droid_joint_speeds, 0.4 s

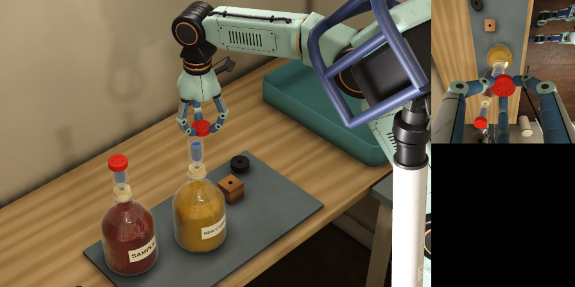R joints -21 20 69 -3 83 -129, 494 185 1153, -1 0 -100, -87 50 2, 35, tips 0 -25 145, 23 14 146, -22 13 146. Torso joints 257. Camera -452 972 2145, 57 -50 -65, -67 -74 -2

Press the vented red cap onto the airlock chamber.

[-0.02, 0.10, -0.19, -0.01, 0.10, 0.01, 0.86, 0.000, 0.000, 0.000, 0.000, 0.000, 0.000, 0.000, 0.000, 0.000, 0.000]
